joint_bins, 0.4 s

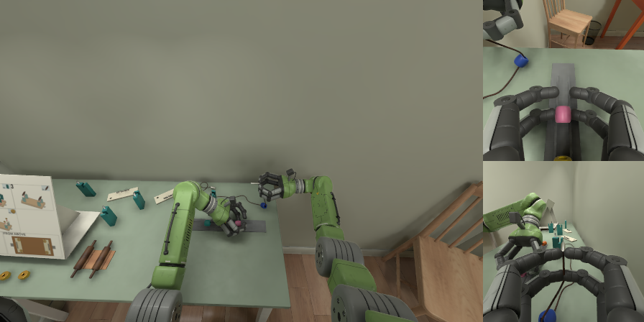R joints 11 34 12 42 132 -127 42, 610 -48 102, -1 100 -4, 100 1 0, 1, tips 18 -8 131, 18 9 131, -18 5 130, -18 -5 130. L joints -1 -13 59 60 93 -126 57, 492 7 22, -1 -73 -68, -100 1 0, 13, tips 18 15 130, 18 -14 130, -18 -18 131, -18 18 131. Torso joints 630. Base. Camera 119 2 665, 76 2 -65, 3 -100 0

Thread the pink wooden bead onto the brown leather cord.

128 128 128 128 128 128 128 0 128 128 128 128 128 128 128 128 128 128 128 128 128 128 128 128 128 128 129 31 128 128 128 128 128 128 128 130 128 128 126 128 128 128 128 128
